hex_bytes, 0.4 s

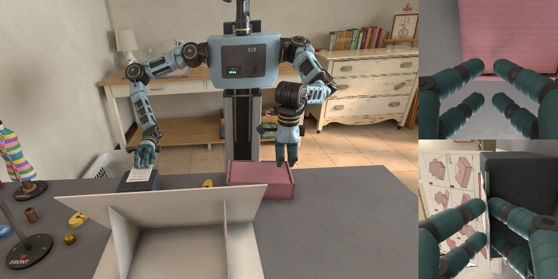R -281 498 749, 1 10 -99, -1 99 10, 0, tips 19 -10 131, 19 6 132, -19 8 131, -19 -9 131. L 213 442 655, 1 100 0, 12 0 99, 7, tips 18 12 131, 19 -11 131, -19 -11 131, -19 12 131. Base. Camera 1332, -3 47 88, 100 6 0

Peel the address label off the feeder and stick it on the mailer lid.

7FE7146F37F07FF806FFF8008337E58007867C38007AD7CD80085B7C98007FB803800800800EF5800800800800800800800800800800800800800800800
